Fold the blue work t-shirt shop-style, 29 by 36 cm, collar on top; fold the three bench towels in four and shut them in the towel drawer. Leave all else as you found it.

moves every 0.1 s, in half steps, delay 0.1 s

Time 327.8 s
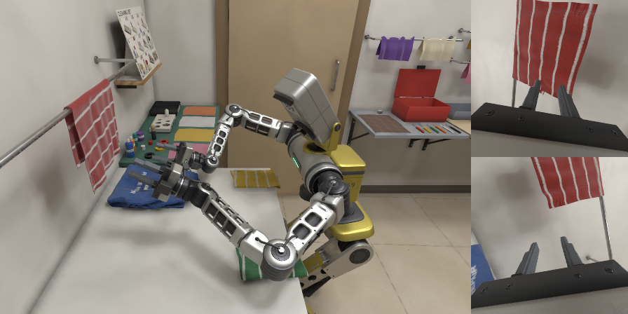C528 R427628493410463478536407509044e499621570 L428611433411454498454589499039e530651389

R478488451495496514500 L501544471501500508500
R478488455496496512500 L496534475501498508500
R477488457496496512500 L491528479500498507500
R474488460498498510500 L487524484498500506500
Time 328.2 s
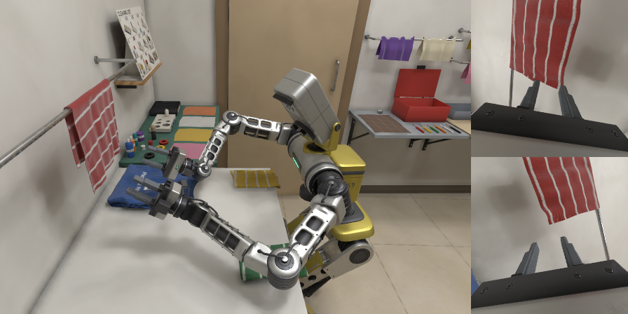C528 R422625482415453477545412512044e497625558 L427620426414448497448586499038e534657387

R473486462498498510500 L483524486498500506503
R472486463498496510500 L479518488500500507500
R471486468498496510500 L475514490501500506500
R477490474497498508500 L480508493499500504500
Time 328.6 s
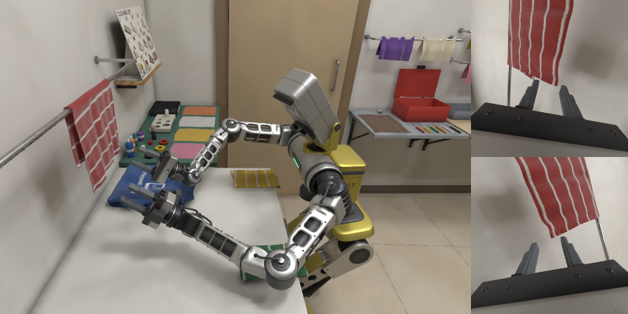C528 R416622474419446476552416515044e496630547 L423625424417444498444583498041e532660389

R484492481498500506500 L485504497500500503500
R491496491
L497500500
hold
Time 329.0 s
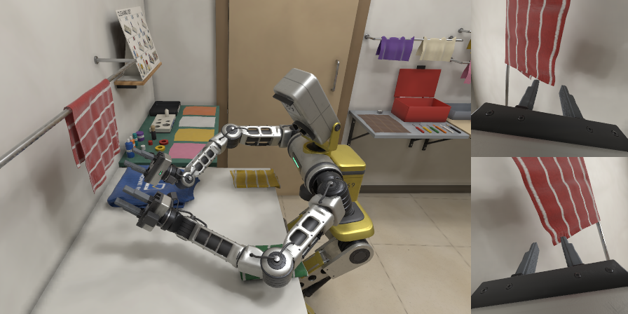C528 R413621471421443477555418516044e497633540 L421626423418443497443582498041e530661392

hold
L493500500
R497500500 L486500500
R496500499 L477500501
R494498498500498500500 L473500500
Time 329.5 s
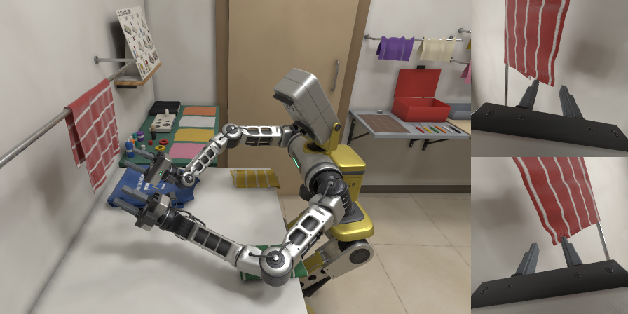C528 R412621471421443477555418516044e497633540 L419626423418443497443582498041e529661393

R491498499 L472498502
R491496499 L473498500
R488492496 L473494500
R485486497 L472490498499500502500
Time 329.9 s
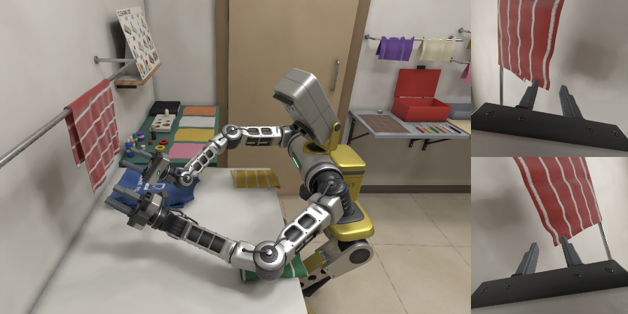C528 R411620471422443476555418517044e497633539 L413625423418443497443582498041e525660397

R482482495 L474482499
R481478492 L474478499
R481474492 L477474498
R485474494500500500495 L480474501501500498497
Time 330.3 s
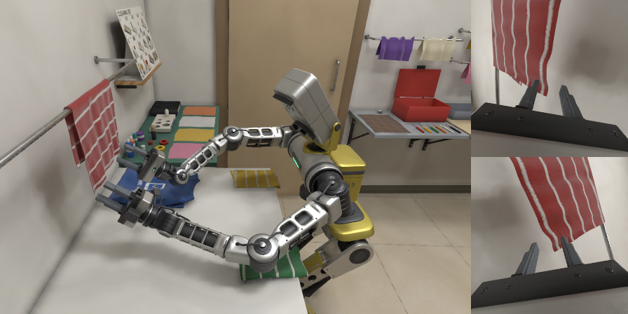C528 R407616469422443476555418517044e498633535 L407622423419442498442581498041e521657402

R490478498 L487476501
R494480498500500500487 L493480500500500500488
R500484500e503484500 L501486498
R506486502500500500490 L507486500500500500487
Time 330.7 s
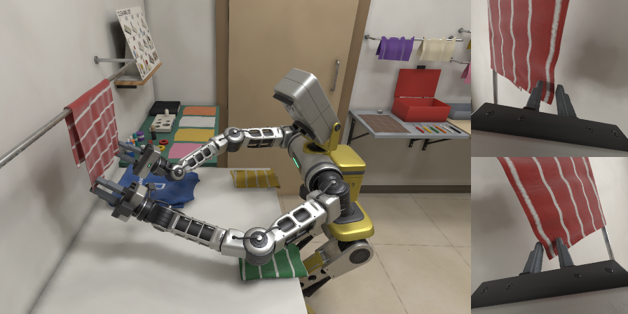C528 R404611468422443476555418517026e499633531 L404617423418442498442582498026e518654404

R509488504500500500487 L510488500
R508488503500500500491 L510488500500500500494
R506490502 L507490500e504492491
R506492502500500500495 L506492502500500500495
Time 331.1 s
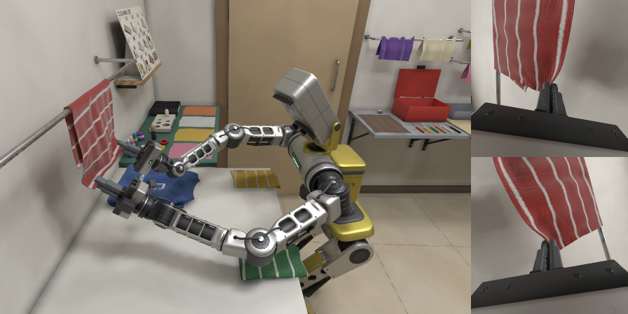C528 R406608469422443476555418517004e499629533 L406614423418442498442582498004e519654402

R503494502 L503494500
R502496501
L501498498
hold
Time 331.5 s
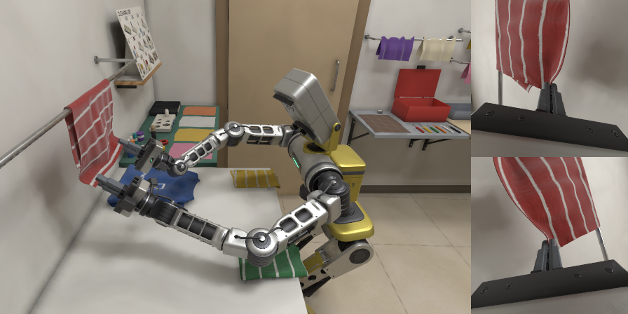C528 R407607469422443476555418517002e498628535 L407613423418442498442582498002e520653401

hold
hold
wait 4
R501500498
R503500500
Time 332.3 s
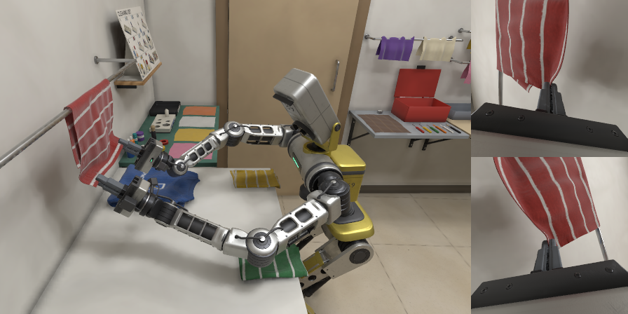C528 R407607469422443476555418517002e498628535 L407612423418442498442582498002e520653401

R503500500
hold
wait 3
L502500501
R507498500 L509496501
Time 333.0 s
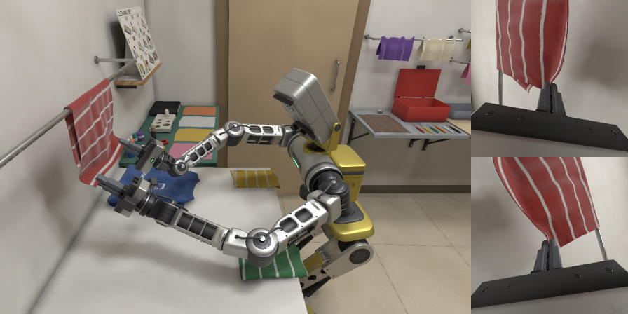C528 R407607469422443476555418517002e498628535 L407612423418442498442582498002e520653401

R516496502501502498500 L519492501
R527492504 L529486501500498497500
R533490506500504497500 L536482501
R537486504500504497500 L542478503500498497500
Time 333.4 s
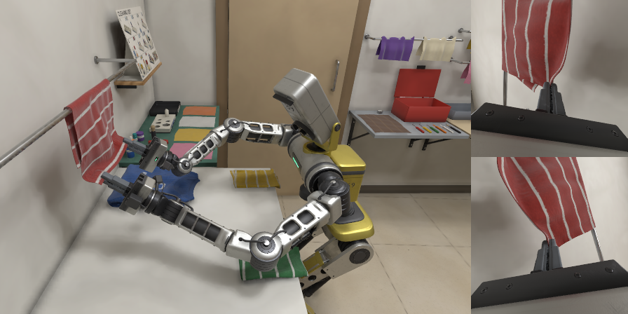C528 R411606470421444477554417516002e498625538 L412610423418444497444583498002e522653398

R537484504501504498500 L542476503500498497500
R537482506501504498500e504470522 L541476504500498497500
R539484508501502496500 L541474504500498497500
R539482508501502496500 L544474504500498497500
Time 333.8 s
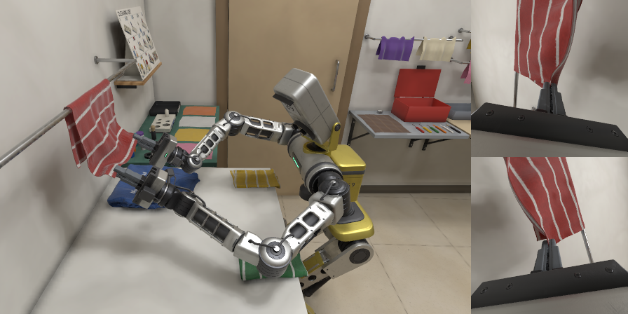C528 R420603471419445479553416514002e498620544 L421605424416445496445584497002e527652392

R540480506502504497500 L543472506501498496500
R541478507502502494500 L543472506501498491500
R543476508502502487500 L543472506502498487500
R542474510504500483500e516458529 L544470507500498483500e526456477
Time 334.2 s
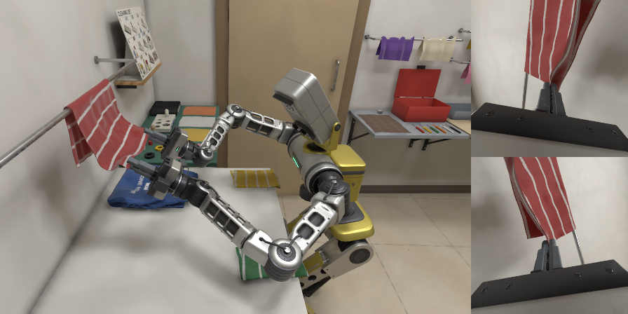C528 R429598472416450479549414512002e499614549 L430599425414450494450586497002e532648387

R544472511505500482500e519454528 L545468509501498481500e522450479
R545470512505500479500e521456529 L545466509502498480500
R545468512505500479500e522458528 L545466509502498480500
R545468512505500482500 L545468512502498480500
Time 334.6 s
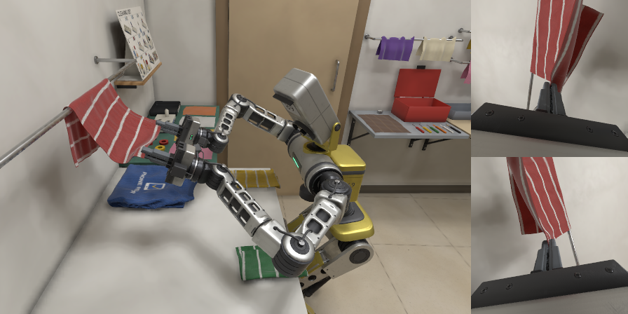C528 R438592475410463478536407509002e503605556 L440592427408463492463593497002e537639382

R545468512505500482500 L545468512502498480500
R546468515505500479500 L544468514502498480500
R546468515505502479500 L544468514502498480500
R545468517505502479500 L546468515502498477500
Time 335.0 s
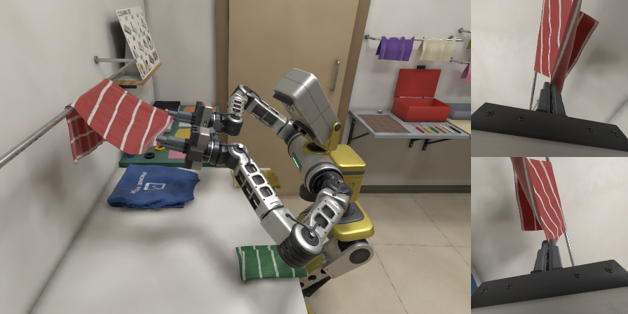C528 R450584478405479477520402505002e510595562 L451584430403479490479598498002e540628381

R545470517503500478500e532464517 L546468515502500477500
R546470518504500476500 L546468518502500477500
R546468518506502477500 L546470518504498476500
R544470521506502477500 L545470519504498476500
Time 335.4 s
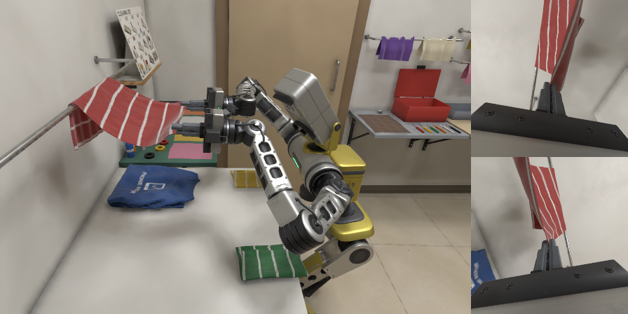C528 R459578481403494477506400501002e515590565 L460578433401494489494600499002e540621382

R544472521506502477500 L545472519502498477500
R542474520504502476500 L542474520502498477500
R542476520503502478500 L541478519503498478500
R539480520505502479500 L538480519502500480500
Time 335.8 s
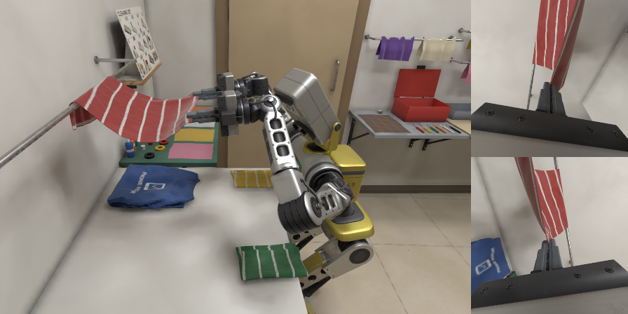C528 R468572486403512478489401498002e521585567 L470572437401511488511599501002e539611387

R539482520505500482500 L538482519502500480500
R538484519504500481500 L538482519504500481500e504458525
R535484523504502481500 L537484521503500482500e507460525
R534486521504502481500 L535486520501500481500e513458524
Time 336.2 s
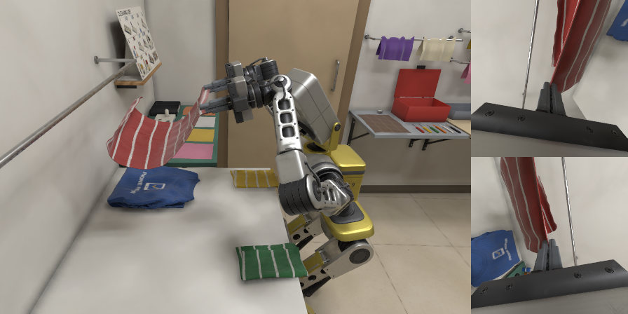C528 R477569490406526479474404495002e525581569 L478568442404526489526597503002e539602393

R531488519504502483500 L532488517501500481500e517458522
R526490516503502485500 L526490516503500485500e517466517
R519494511502502490500 L516496512502500490500e514476512
R508498506502500494500 L508498506
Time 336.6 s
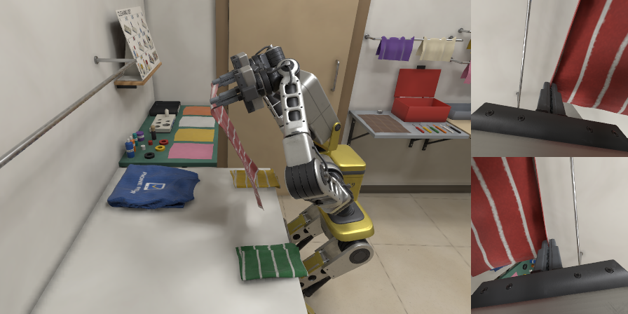C528 R483566494409538481463407492002e528579568 L485566445408538489537593504002e542594397

hold
L500500500501500498500
hold
hold
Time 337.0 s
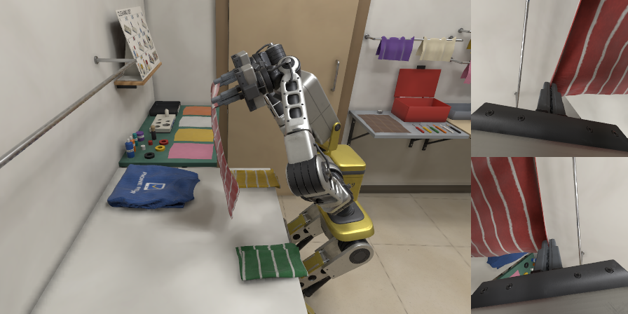C528 R484566494410539481462408492002e529578568 L485566446409539489539592505002e543592398

hold
hold
hold
hold
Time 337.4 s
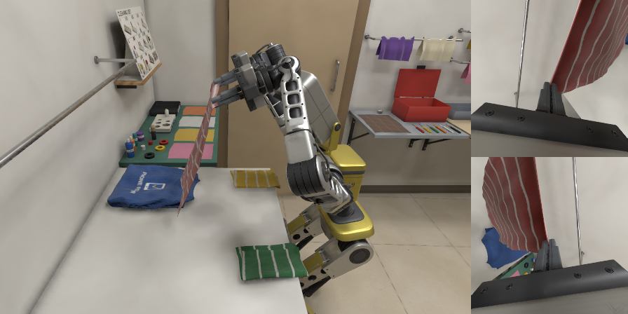C528 R484566495410539481462408492002e529578568 L485566446409539489539592505002e543592398

hold
hold
hold
hold
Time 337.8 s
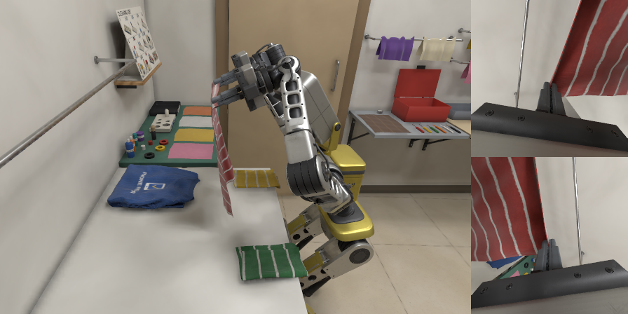C528 R484566494410539481462408492002e529578568 L485566446409539489539592505002e543592398

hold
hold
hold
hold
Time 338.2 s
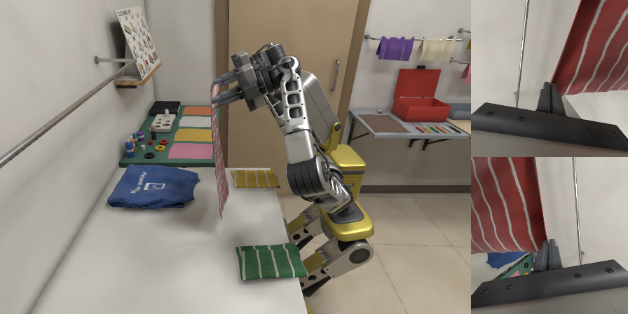C528 R484566494410539481462408492002e529578568 L485566446409539489539592505002e543592398

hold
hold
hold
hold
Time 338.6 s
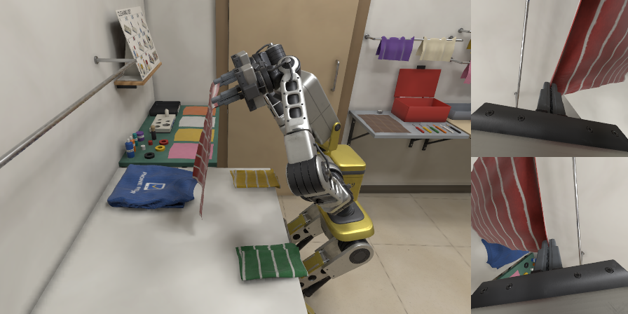C528 R484566494410539481462408492002e529578568 L485566446409539489539592505002e543592398

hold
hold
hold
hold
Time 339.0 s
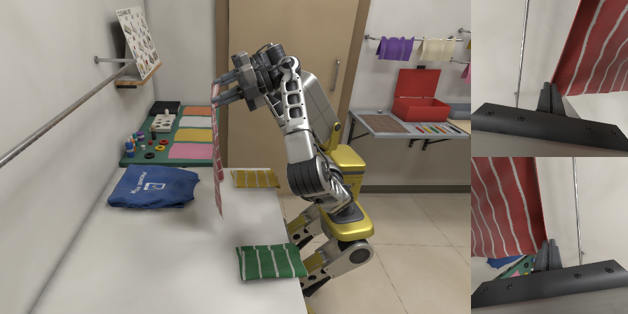C528 R484566494410539481462408492002e529578568 L485566446409539489539592505002e543592398

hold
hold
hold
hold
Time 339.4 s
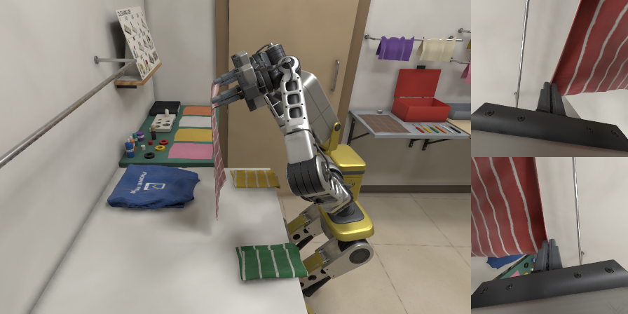C528 R484566494410539481462408492002e529578568 L485566446409539489539592505002e543592398

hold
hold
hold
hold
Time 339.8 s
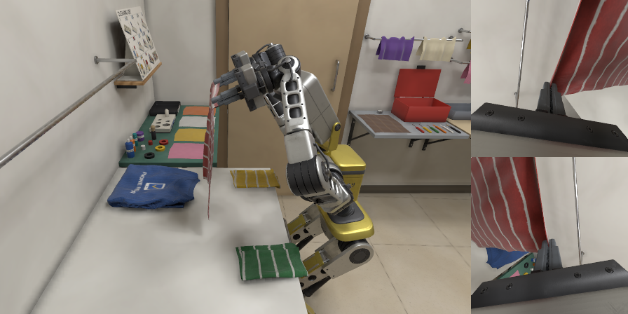C528 R484566494410539481462408492002e529578568 L485566446409539489539592505002e543592398

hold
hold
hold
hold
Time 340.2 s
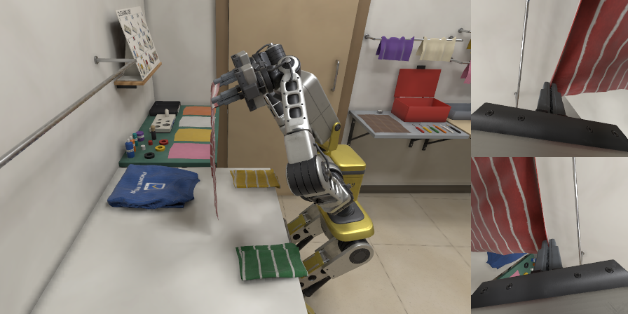C528 R484566494410539481462408492002e529578568 L485566446409539489539592505002e543592398

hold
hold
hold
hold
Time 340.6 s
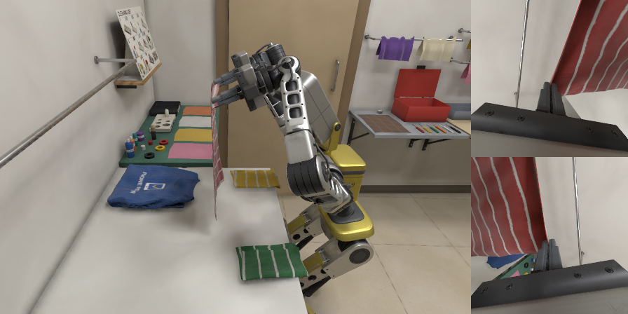C528 R484566494410539481462408492002e529578568 L485566446409539489539592505002e543592398

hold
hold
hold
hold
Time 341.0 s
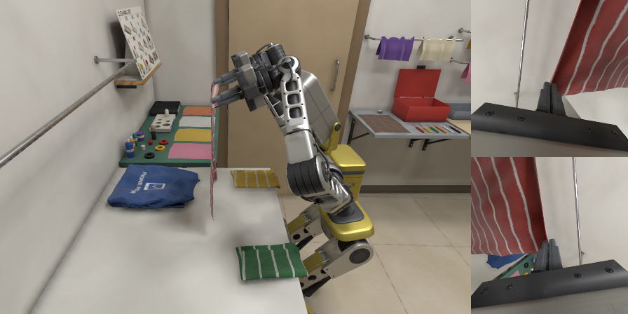C528 R484566494410539481462408492002e529578568 L485566446409539489539592505002e543592398

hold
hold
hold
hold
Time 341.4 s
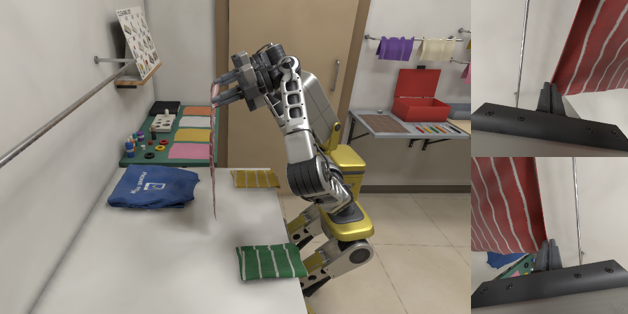C528 R484566494410539481462408492002e529578568 L485566446409539489539592505002e543592398

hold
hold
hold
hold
